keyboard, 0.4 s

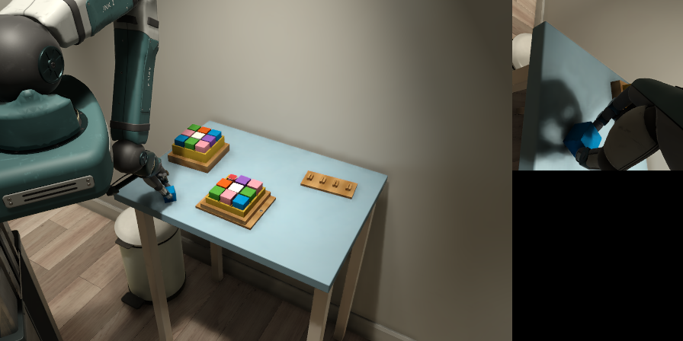R -220 710 887, 41 90 11, -26 0 97, 15, tips 16 25 124, 15 67 125, 7 44 69. Base. Camera 743, 1 59 81, 100 -2 0

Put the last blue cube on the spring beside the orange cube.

> d17 r34 w3 e5 j2 x15
